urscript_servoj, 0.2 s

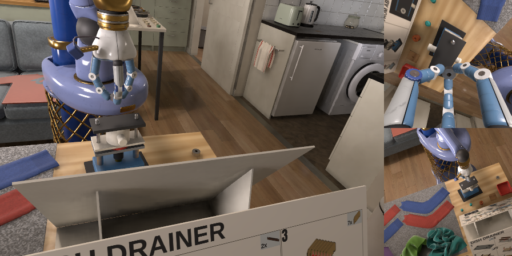R joints 55 20 47 101 -16 66 -167, 469 -128 1017, 0 1 -100, -96 29 0, 19, tips 0 -16 147, 16 9 147, -16 10 146. Torso joints 504. Base. Camera 980 -381 1285, -61 61 -52, 65 75 12
servoj([0.9620, 0.3557, 0.8116, 1.7627, -0.2726, 1.1461, -2.9096])
rq_move(220)
set_thumb([0.000, -0.016, 0.147])
set_index([0.016, 0.009, 0.147])
set_middle([-0.016, 0.010, 0.146])
set_torso([0.504])
set_base([0.000, 0.000, 0.0000])

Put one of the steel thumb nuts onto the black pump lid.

servoj([1.1228, 0.4482, 0.9660, 1.7135, -0.3905, 1.1953, -3.0134])
rq_move(247)
set_thumb([0.000, -0.007, 0.142])
set_index([0.003, 0.002, 0.140])
set_middle([-0.005, 0.003, 0.140])
set_base([0.000, 0.000, -0.0001])
